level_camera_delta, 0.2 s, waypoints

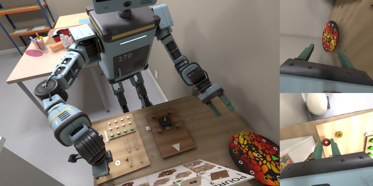R -190 626 213, 0 100 0, -31 0 95, 27. L 341 543 417, 46 41 -79, -22 91 35, 79. Base. Camera 685, -5 69 72, 100 8 0

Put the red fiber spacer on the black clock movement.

R516467514500500500489 L500501500 B500500500
